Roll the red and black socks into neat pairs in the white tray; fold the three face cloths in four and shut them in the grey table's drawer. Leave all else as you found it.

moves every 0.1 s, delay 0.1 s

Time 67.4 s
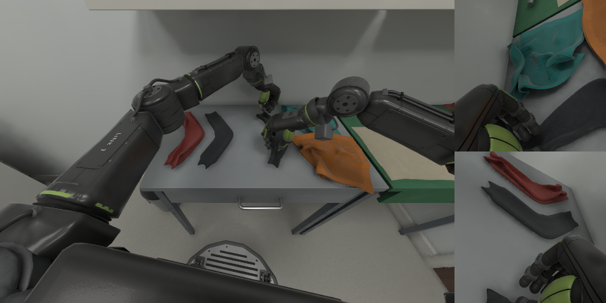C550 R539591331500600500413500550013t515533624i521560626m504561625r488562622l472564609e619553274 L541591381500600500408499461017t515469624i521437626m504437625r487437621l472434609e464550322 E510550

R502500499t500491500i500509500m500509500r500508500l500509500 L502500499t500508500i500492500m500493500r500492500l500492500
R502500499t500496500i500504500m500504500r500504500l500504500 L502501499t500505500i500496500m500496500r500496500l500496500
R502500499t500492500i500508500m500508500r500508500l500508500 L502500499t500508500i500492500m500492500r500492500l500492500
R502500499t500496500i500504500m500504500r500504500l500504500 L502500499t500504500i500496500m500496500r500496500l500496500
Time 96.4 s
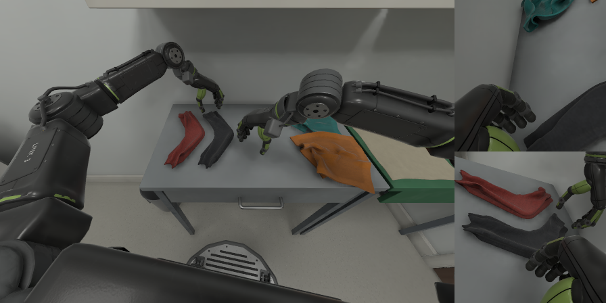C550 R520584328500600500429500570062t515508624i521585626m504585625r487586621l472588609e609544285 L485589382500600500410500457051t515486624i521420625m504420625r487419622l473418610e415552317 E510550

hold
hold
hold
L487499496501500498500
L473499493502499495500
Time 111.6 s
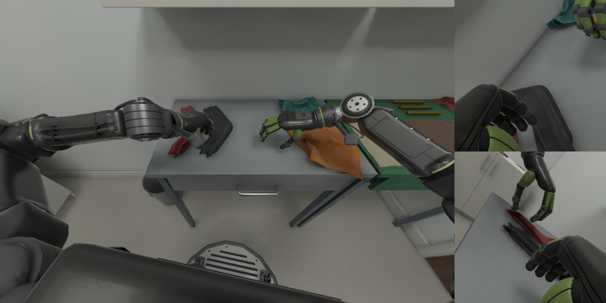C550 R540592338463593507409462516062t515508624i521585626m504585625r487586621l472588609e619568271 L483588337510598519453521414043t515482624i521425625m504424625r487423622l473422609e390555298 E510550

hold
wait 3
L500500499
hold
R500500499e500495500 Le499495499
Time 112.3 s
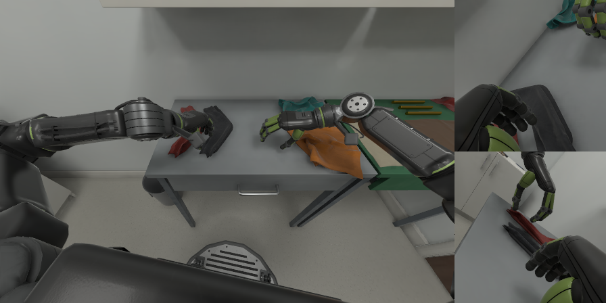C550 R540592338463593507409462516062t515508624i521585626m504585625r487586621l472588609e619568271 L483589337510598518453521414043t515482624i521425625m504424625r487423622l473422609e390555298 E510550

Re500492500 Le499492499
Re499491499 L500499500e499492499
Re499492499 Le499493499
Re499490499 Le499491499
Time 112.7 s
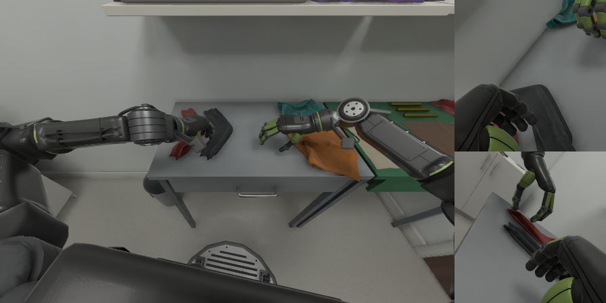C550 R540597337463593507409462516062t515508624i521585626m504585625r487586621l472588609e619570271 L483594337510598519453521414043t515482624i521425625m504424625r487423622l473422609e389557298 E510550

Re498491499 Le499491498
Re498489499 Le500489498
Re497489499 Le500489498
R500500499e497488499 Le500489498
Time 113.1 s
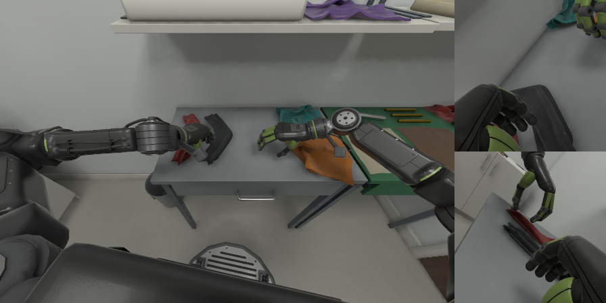C550 R540606337463593506409462516062t515508624i521585626m504585625r487586621l472588609e619573270 L483602337510598518453521414043t515482624i521425625m504424625r487423622l473422609e389561297 E510550

R500499500e497487499 Le500488498
Re497488500 Le500488499
Re497490500 Le500490499
Re497491500 L499499499e501491499
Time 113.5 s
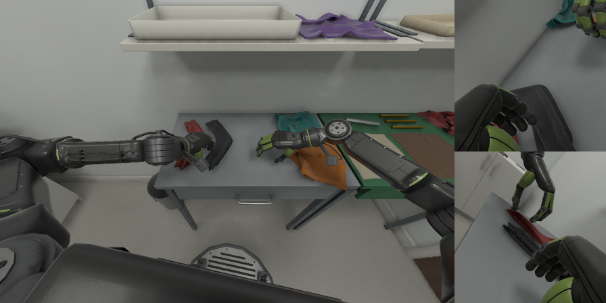C550 R540615337463593506409462516062t515508624i521585626m504585625r487586621l472588609e618577269 L483611337510598518453521414043t515482624i521425625m504424625r487423622l473422609e389564296 E510550

Re497492500 Le501492499
R500498499e498493500 Le501494499
Re498495501 L500498499
hold
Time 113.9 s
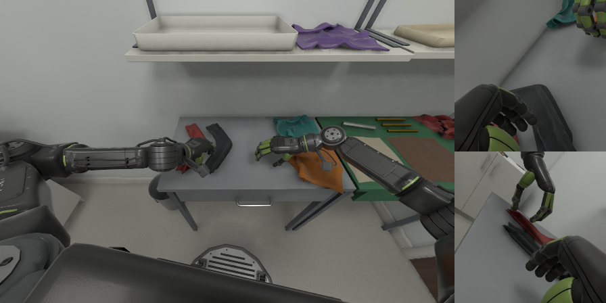C550 R540620337463593506409462516062t515508624i521585626m504585625r487586621l472588609e617580269 L482616337510598519453521414043t515482624i521425625m504424625r487423622l473422609e390567296 E510550

hold
hold
hold
L500501497499500501500t500499500i500501500m500501500r500502500l500501500
L500505495
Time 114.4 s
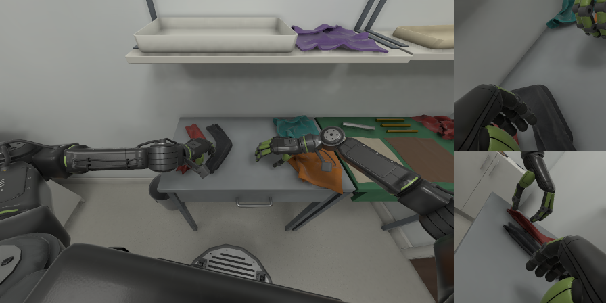C550 R540620337463593506409462516062t515508624i521585626m504585625r487586621l472588609e617579269 L482616337510598518453521414043t515482624i521425625m504424625r487423622l473422609e390567296 E510550

L501507494499500501500t500495500i500503500m500502500
L501506494t499500500i500501500m500501500l500501500
L500506494499500500500t500495499i500503499m500502499
L500506495498500500500t500501500i500499500m500501500
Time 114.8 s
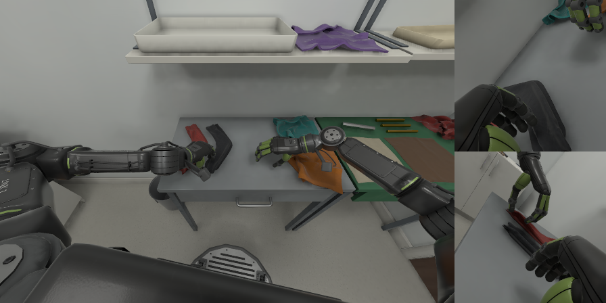C550 R540620337463593507409462516062t515508624i521585626m504585625r487586621l472588609e617579269 L483619335509598517453519414038t515480624i521427625m504426625r487425622l472423609e390568296 E510550

L500505496m500499500
L501505497m500499500
L501505497500500501500
L500505498
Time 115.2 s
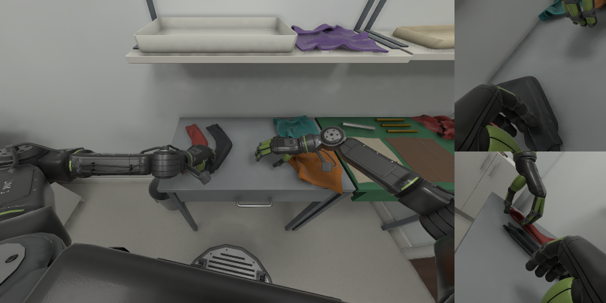C550 R540620337463593507409462516062t515508624i521585626m504585625r487586621l472588609e617579269 L483622333508599515453517414039t515480624i521426625m504426625r487425622l472423609e391570296 E510550

L500505499
L500505499
L500504499
L500504499
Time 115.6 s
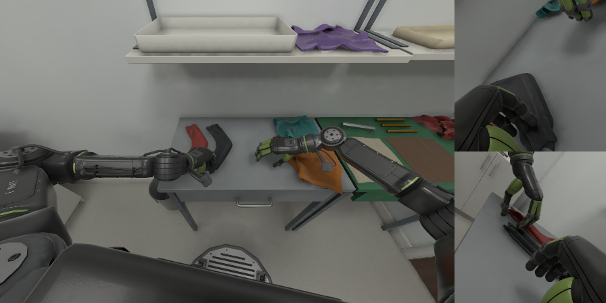C550 R540620337463593507409462516062t515508624i521585626m504585625r487586621l472588609e617579269 L483625333508599515453517414039t515480624i521426625m504426625r487425622l472423609e391571296 E510550

L500504499
L500504499
L499504499
L499504499
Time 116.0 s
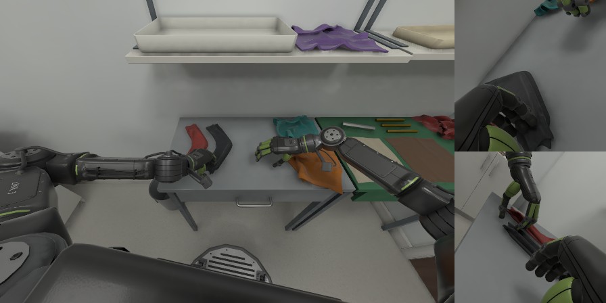C550 R540620337463593507409462516062t515508624i521585626m504585625r487586621l472588609e617579269 L483627333508599515453517414039t515480624i521426625m504426625r487425622l472423609e391572295 E510550

hold
hold
hold
L501499500t500497500i500502500r500506500l500506500
L501499501501500499500t500493499i500504499m500501500
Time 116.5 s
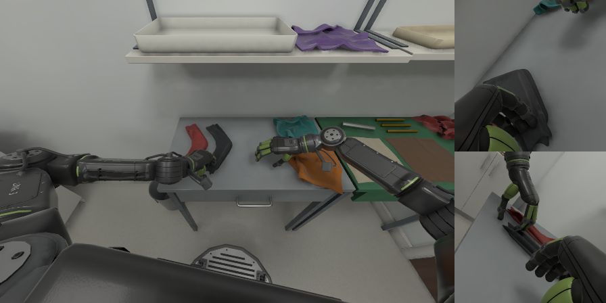C550 R540620337463593507409462516062t515508624i521585626m504585625r487586621l472588609e617579269 L482628333508599515453517414039t515480624i521426625m504426625r487425622l472423609e391573295 E510550

L501499501502500499500t500496500i500504500m500504500r500504500l500504500
L501499501502500499500t500496500i500505500r500503500l500503500
L501499501503500499500m500504500
L501499501503500498500t500497500i500504500m500504500r500503500l500503500
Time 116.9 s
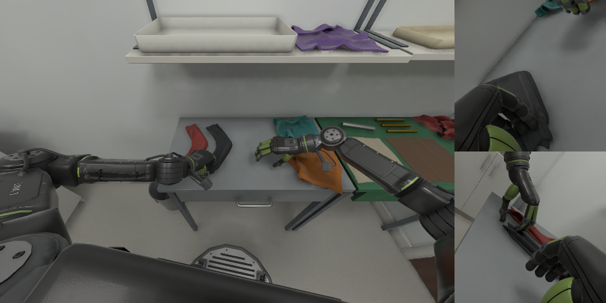C550 R540620337463593507409462516062t515508624i521585626m504585625r487586621l472588609e617579269 L483628334509598517453520414029t515475624i521431625m504430625r487431622l472430609e391573295 E510550

L501499500503500498500m500504500
L500499501t500497500m500500501r500504500l500504500
L500499500503500499500t500492498i500504499m500501500r500505500l500504500
L500499500504500498500t500499500i500501500r500505500l500505500
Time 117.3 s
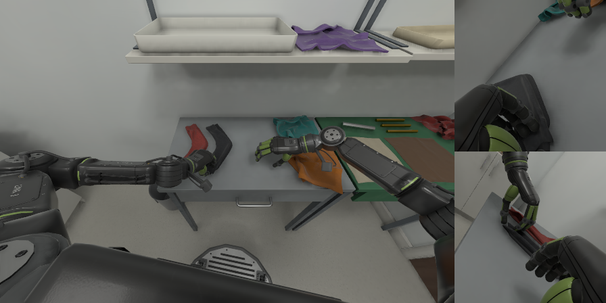C550 R540620337463593507409462516062t515508624i521585626m504585625r487586621l472588609e617579269 L483628335511597521453524415023t515472624i521434625m504432625r487435622l472433609e390574294 E510550

L501499500504500498500t500496499i500503499m500503499
L501499500504500498500t500500501i500502501m500505500r501500500l501500500
L501499500504500497500t500499500i500501500m500501500r500501500l500501500
L500499500504500497500t500494499i500503500m500501500
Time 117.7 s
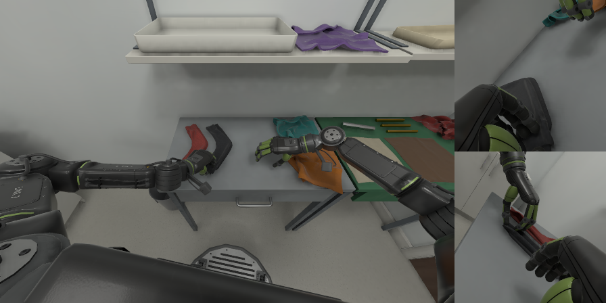C550 R540620337463593507409462516062t515508624i521585626m504585625r487586621l472588609e617579269 L484628335514595527454530416016t515468624i521438625m504436625r488438622l473436609e390576292 E510550

L500500500504500498500t501487496i500507498m500503499r500503500l500503500
L501499500504500498500
L501499500503500498500r500503500l500502500
L500499499502500499500i500502499m500502499l500502500
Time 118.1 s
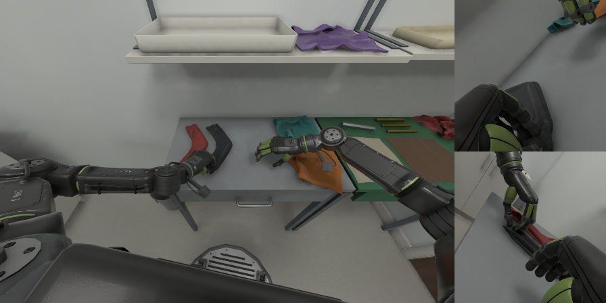C550 R540620337463593507409462516062t515508624i521585626m504585625r487586621l472588609e617579269 L484628336518593532456537418001t516457621i521444624m504439624r488441622l473439609e389577291 E510550

Lt500498500
Li500502500m500501500
Lr500501500l500501500
Lt500497499i499503499m500501500l500501500
Lm500502500r500502500l500502500
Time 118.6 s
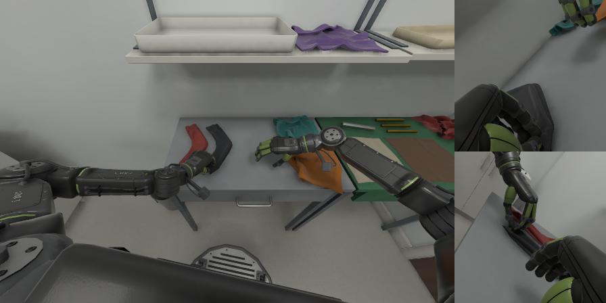C550 R540620337463593507409462516062t515508624i521585626m504585625r487586621l472588609e617579269 L484628336518593533456538419000t516455621i521445624m504442624r487445622l472443609e389578290 E510550

Li500503499
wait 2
Lt501497499m500501500r500501500
Ll500501500
Li499503499
Li499504499
R498499501 L500498500
R494499503 L500494500t501496499
R491498505 L500491500t501497500i500503499r500501500e500494502
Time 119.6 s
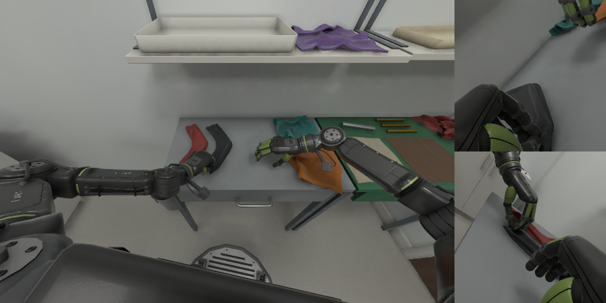C550 R539620338463593507409462516062t515508624i521585626m504585625r487586621l472588609e616580270 L484628336518593533456538419000t516455621i520445624m504443624r487445622l472444609e389577291 E510550

R489498506 L500491500t500498500e499492503
R487498507 L499492500t500499500i500502499r500500499
R486499508 L498492501t500504501i500499500m500499501r500497500l500497500
R485497509 L495491503t500511502i500494501m500495501r500492500l500493500
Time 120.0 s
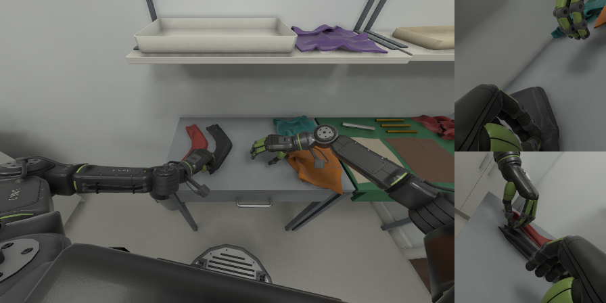C550 R534620341463593506409462516062t515508624i521585626m504585625r487586621l472588609e612580274 L484625336518593533456538419000t515455622i521445624m504443624r487446621l472444609e388575291 E510550

R484498509 L492492506499500501500t500513503i500493501m500495501r500491500l500492500
R484498510500500499500 L488492509498500501500t500513502i500492501m500493501r500491500l500493500
R484497510 L485492511498499501500l500494500
R484497510 L482493512498499501500t500507500i500494500m500494500r500494500l500494500
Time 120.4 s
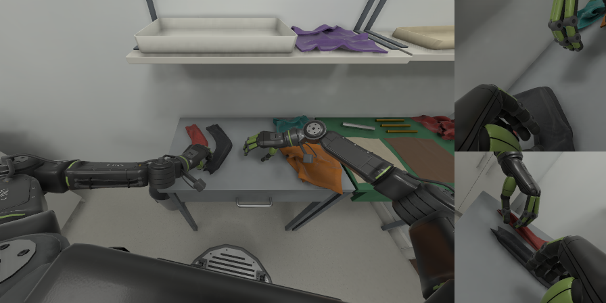C550 R527619346464593506408463516062t515508624i521585626m504585625r487586621l472588609e607580280 L479621340517594531456535418020t515470624i521436625m504435625r487435622l472434609e385570289 E510550

R485498509 L480493514497499502500
R486498508 L477493517497499502500t500506500i500494500m500495500r500495500l500494500
R487498508 L475493518497499502500
R489498507 L472493520496499502500t500506500i500494500m500494500r500494500l500494500
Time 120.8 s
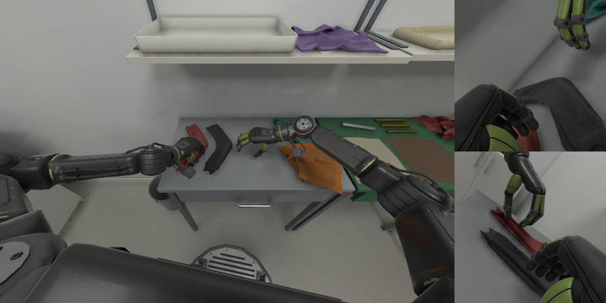C550 R521619350464593506408463516062t515508624i521585626m504585625r487586621l472588609e601581284 L470619347514595528456531416030t515476624i521431625m504431625r487430622l472428609e381564285 E510550

R491498505 L471493521496499502500
R494498503e494497506 L477495517497499501500m500497500
R497499501e497497504 L489497508
hold
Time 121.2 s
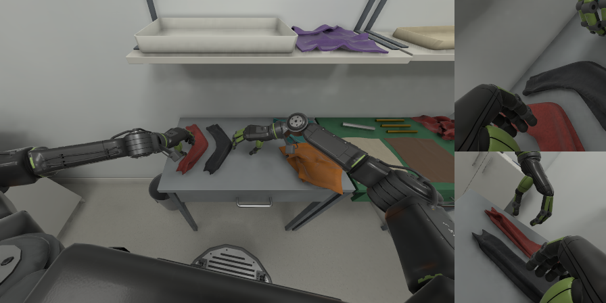C550 R518619352464593506408463516062t515508624i521585626m504585625r487586621l472588609e599580286 L460618354512597523457526414039t515480624i521426625m504426625r487425621l472424609e379561282 E510550

hold
hold
hold
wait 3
B496500500
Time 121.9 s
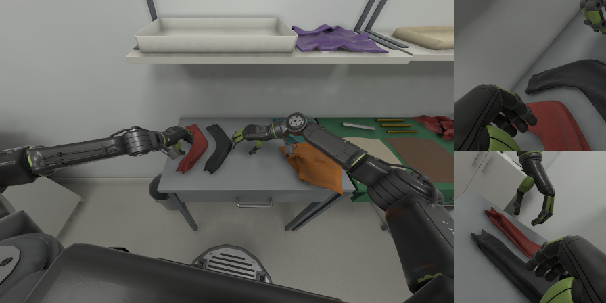C550 R517619352464593506408463516062t515508624i521585626m504585625r487586621l472588609e599580286 L460617354512597523457526414040t515480624i521426625m504426625r487425621l472424609e379561282 E510550

B483500500
L501498497 B467500500
B457499500
B456499500
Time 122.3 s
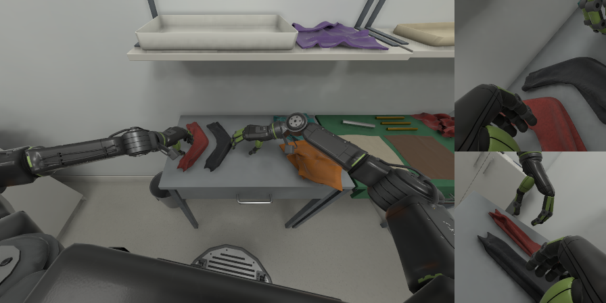C550 R517619351463593506408463516062t515508624i521585626m504585625r487586621l472588609e599579281 L460618353512597522456525414040t515480624i521426625m504426625r487425621l472424609e378560277 E510550

B465500500
B481500500
L502504507499500501500
L502503506
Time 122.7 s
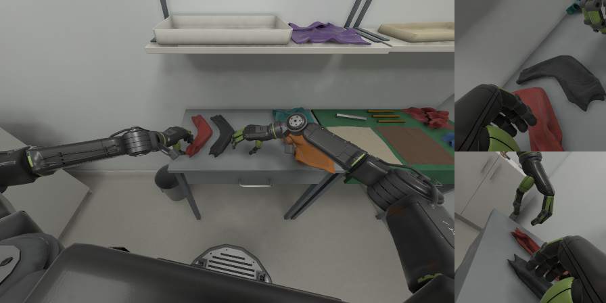C549 R518618353464593507408463515062t515508624i521585626m504585625r487586621l472588609e599580290 L460617356512596524457526414040t515480624i521426625m504426625r487425621l472424609e380561286 E510550

hold
hold
hold
hold
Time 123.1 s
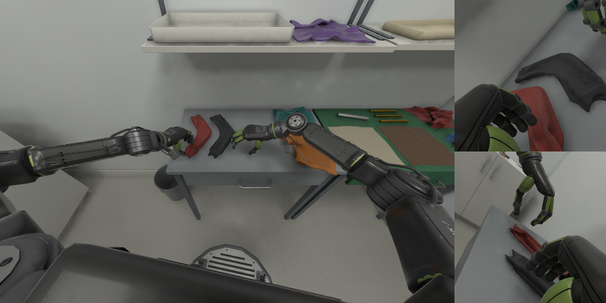C550 R517619352464593506408463516062t515508624i521585626m504585625r487586621l472588609e599580286 L460618354511597523456525414040t515480624i521426625m504426625r487425621l472424609e379561282 E510550

hold
hold
hold
L499502500494500503500r500501500
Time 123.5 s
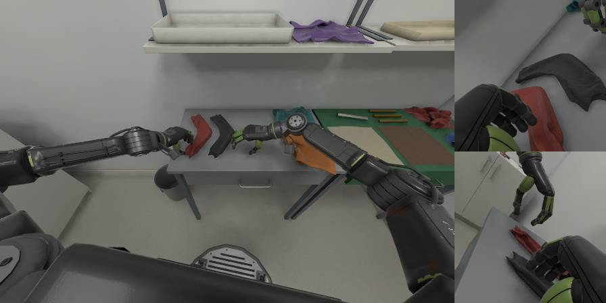C550 R517619352464593506408463516062t515508624i521585626m504585625r487586621l472588609e599580286 L460618354511597523456525414040t515480624i521426625m504426625r487425621l472424609e380561282 E510550

L498504501489500506500t500499500l500501500
L498505502487500507500i500501500m500501500
L498506502488500506500i501500500r500501500
L498505501490500505500t500495500i500502500m500502500
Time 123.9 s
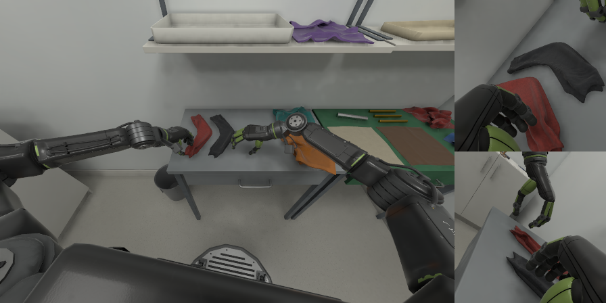C550 R517619352464593506408463516062t515508624i521585626m504585625r487586621l472588609e599580286 L458621355503600505455506411038t515480624i521426625m504426625r487426621l472424609e383560288 E510550

L498505500491500504500t500501500i500499500m500501500
L500504500494500503500t500495500i500503500m500502500
L500504500496500502500t500502500i500501500m500499500
L500504499i500501500m500499500
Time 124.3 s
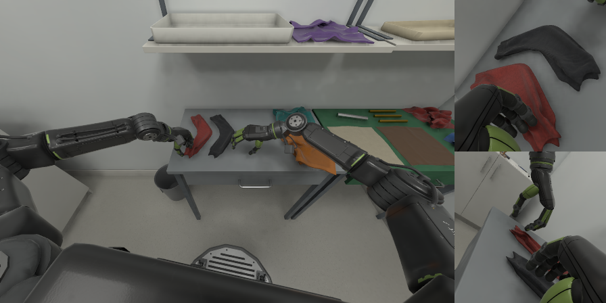C550 R517619352464593506408463516062t515508624i521585626m504585625r487586621l472588609e599580286 L457623355498600495455495411034t515476624i521428625m504428625r487426621l472424609e385560292 E510550

L500504499m500499500
L500504499
L501503499
L501503499
